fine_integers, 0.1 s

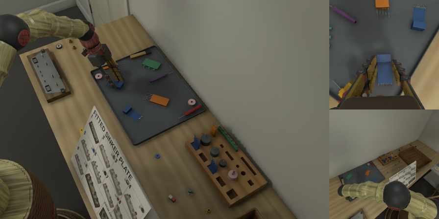R 523 515 39, 31 -27 -91, -60 -80 3, 37. Base. Camera 532 -506 1196, 12 57 -81, 98 -22 -1
52315,51497,3873,27772,-9187,5816,3711,0,0,0

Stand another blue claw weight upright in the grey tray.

52330,51408,5074,27785,-5372,5816,2597,2,-8,-1
